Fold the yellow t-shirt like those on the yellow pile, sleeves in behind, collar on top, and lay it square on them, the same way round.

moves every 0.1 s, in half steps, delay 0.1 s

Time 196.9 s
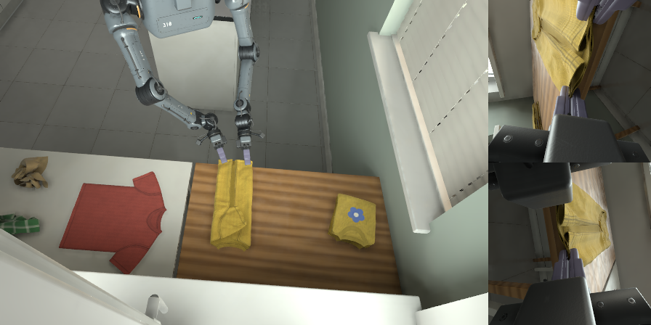C559 R489828448538539416498409458004e412741477 L517828446513541410502591542005e514766577

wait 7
R500498503 L500498503503500500500
R501494506503500500500 L501494506
R499490507506500499500 L501490508506500499500
R499486507506500499500 L501486508507500498500
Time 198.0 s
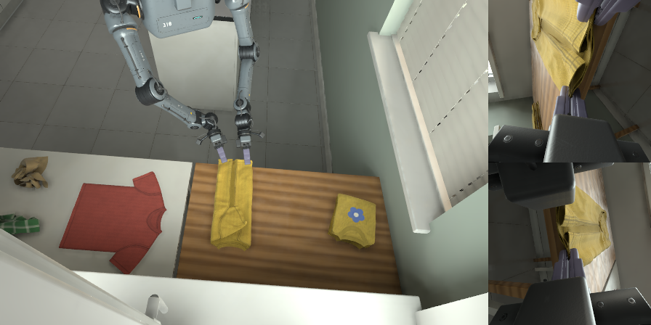C559 R489827449538539416498410457004e412741476 L517827447513542410502590543005e515766578

R500484510507500498500 L502480510508500499500
R500480513508500499500 L503478513510500500500
R501474514510500500500 L501476514510500500500
R500472513511500499500 L501474514511500499500
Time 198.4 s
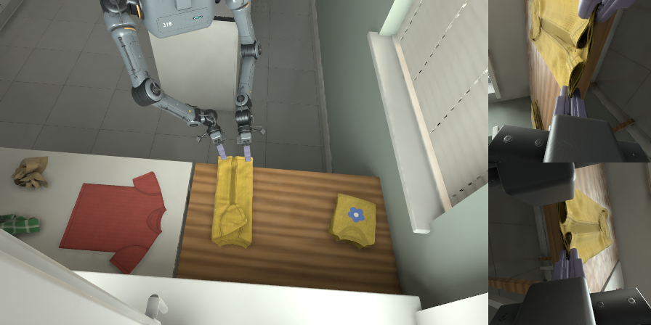C559 R489824451538544419498412452004e409738473 L517823449513548413502587549005e517765581

R500474513511500499500 L500472516511502499500
R501474514511500499500 L500472516511502499500
R502472517514500499500 L502470517514500499500
R500470516515500497500 L502470517516500500500
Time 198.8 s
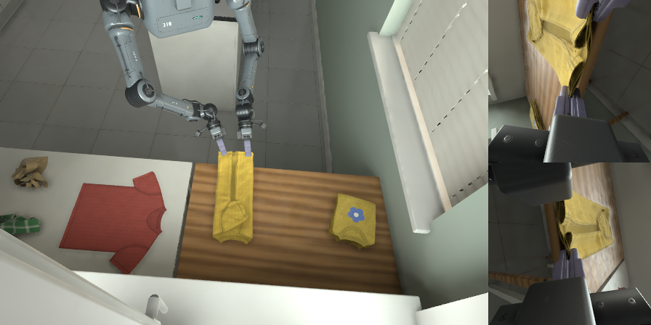C559 R489818454538551423497417444004e404736468 L517817453513555418503583556005e521764585

R499470517517500498500 L502468517516500500500
R502468520516500500500 L502468517517500498500
R502468520516500500500 L500468518517500498500
R502468517517500498500 L502468517516500500500
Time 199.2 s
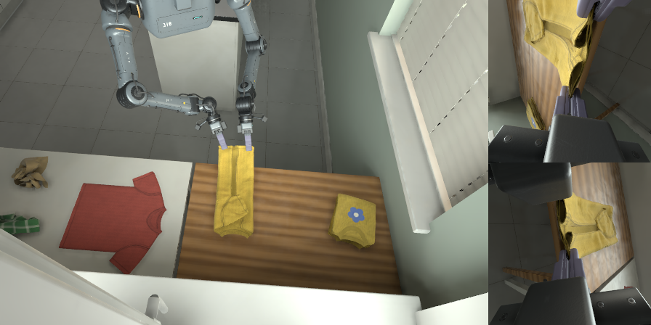C559 R489811458539559429497424435004e396736466 L517810457513565425504575565005e524763587

R500468516517500498500 L500468516516500500500e495502496
R501468514516500500500 L500468513518500500500
R501468511516500500500 L500468510518500500500
R501468508515500497500 L502468507517500498500
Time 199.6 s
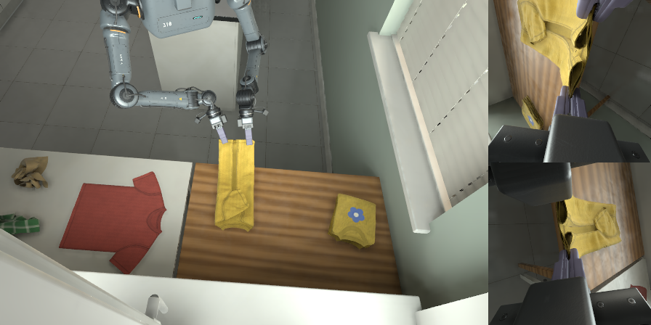C559 R489803462539567437496433426004e387740468 L517803460514573433504567574005e523763586

R501468506514500499500 L501468506514500499500
R499470504511500499500 L499470504511500499500
R499470504511500499500 L500470503510500500500
R502470504511500499500 L500470503511500499500
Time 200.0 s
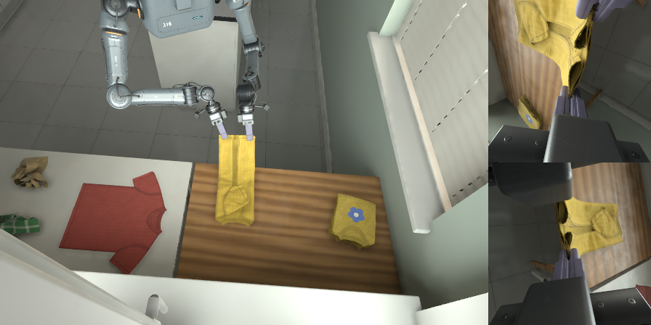C559 R489796463540573445496441419004e379747475 L518796461514580441505559581005e519765582

R502470504511500499500 L499472504513500500500
R500470503511500499500 L500470503511500499500
R499470502510500500500 L499472502511500499500
R500472503510500500500 L502472501511500499500
